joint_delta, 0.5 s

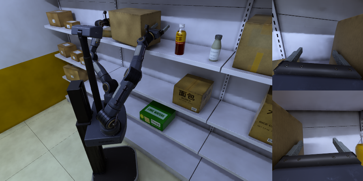R joints -38 45 45 53 43 -33 87, 514 259 1591, 75 55 38, 59 -81 2, 106. L joints -42 -40 -26 51 120 -57 -14, 184 711 1573, 81 59 0, 59 -81 -1, 106. Torso joints 577. Camera 230 -1009 1880, 4 83 -56, 100 -8 -5

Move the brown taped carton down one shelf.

R645280543757555466592504 L688441682694511471650504
